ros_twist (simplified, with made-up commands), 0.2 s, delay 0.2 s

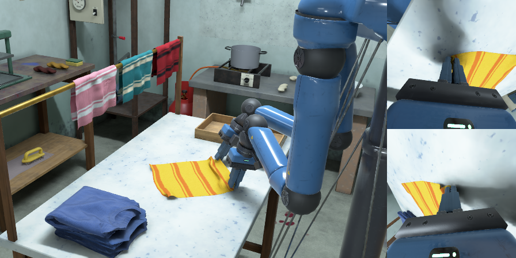R 424 -167 22, 40 28 -87, -72 -49 -49, 2. L 313 -1 23, 22 6 -97, 79 58 21, 8. Base. Camera -15 1239 759, 33 -86 -39, -92 -38 5

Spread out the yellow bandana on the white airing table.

right_twist: {linear: {x: -0.038, y: -0.028, z: 0.001}, angular: {x: -0.07, y: 0.10, z: 0.00}}
right_gripper: {position: 0.001}
left_twist: {linear: {x: -0.037, y: -0.026, z: 0.000}, angular: {x: -0.08, y: 0.16, z: 0.00}}
left_gripper: {position: 0.005}
cmd_vel: {linear: {x: 0.000, y: 0.000}, angular: {z: 0.00}}
